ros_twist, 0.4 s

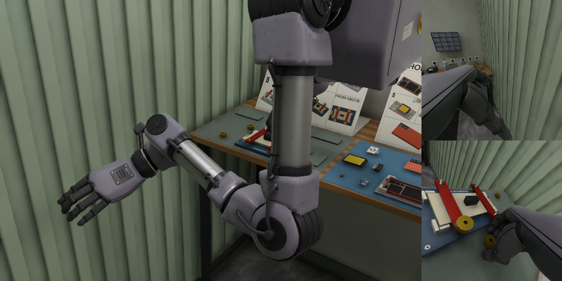R 412 -489 879, 0 0 -100, 87 50 0, 38, tips 15 20 125, 23 74 125, 5 73 125, -11 40 66, -27 38 59. L 414 365 1063, 59 18 -78, -6 -96 -26, 96, tips 15 12 123, 26 -105 124, 5 -106 125, -16 -106 122, -40 -102 103. Base. Camera -290 846 1630, 54 -70 -47, -79 -61 -1

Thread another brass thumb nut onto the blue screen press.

right_twist: {linear: {x: -0.001, y: 0.002, z: -0.002}, angular: {x: 0.00, y: 0.00, z: 0.00}}
right_gripper: {position: 0.033}
right_thumb: {thumb_x: -0.002, thumb_y: 0.011, thumb_z: 0.001}
right_index: {index_x: 0.000, index_y: -0.006, index_z: 0.000}
right_middle: {middle_x: 0.000, middle_y: -0.010, middle_z: -0.001}
right_ring: {ring_x: 0.000, ring_y: 0.000, ring_z: 0.000}
right_little: {little_x: 0.000, little_y: 0.000, little_z: 0.000}
left_twist: {linear: {x: 0.000, y: 0.000, z: 0.000}, angular: {x: 0.00, y: 0.00, z: 0.00}}
left_gripper: {position: 0.096}
left_thumb: {thumb_x: 0.000, thumb_y: 0.000, thumb_z: 0.000}
left_index: {index_x: 0.000, index_y: 0.000, index_z: 0.000}
left_middle: {middle_x: 0.000, middle_y: 0.000, middle_z: 0.000}
left_ring: {ring_x: 0.000, ring_y: 0.000, ring_z: 0.000}
left_little: {little_x: 0.000, little_y: 0.000, little_z: 0.000}
cmd_vel: {linear: {x: 0.000, y: 0.000}, angular: {z: 0.000}}
